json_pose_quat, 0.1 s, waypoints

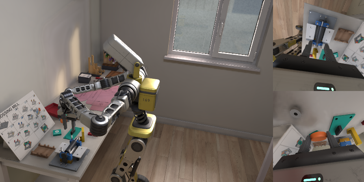R 535 80 63, -8 58 -81, -99 -14 0, 53. L 330 370 229, 0 -2 -100, 100 0 0, 40. Base. Camera -282 1430 1072, 19 -88 -44, -97 -24 6
{"right": {"position": [0.535, 0.080, 0.063], "rotation": [0.204, -0.719, 0.622, 0.233], "gripper": 0.053}, "left": {"position": [0.330, 0.370, 0.229], "rotation": [0.005, 0.706, 0.708, -0.006], "gripper": 0.040}, "base": [0.000, 0.000, 0.000]}

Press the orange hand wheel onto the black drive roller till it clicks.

{"right": {"position": [0.523, 0.087, 0.068], "rotation": [0.161, -0.777, 0.568, 0.218], "gripper": 0.042}, "left": {"rotation": [0.007, 0.706, 0.708, -0.009], "gripper": 0.041}}
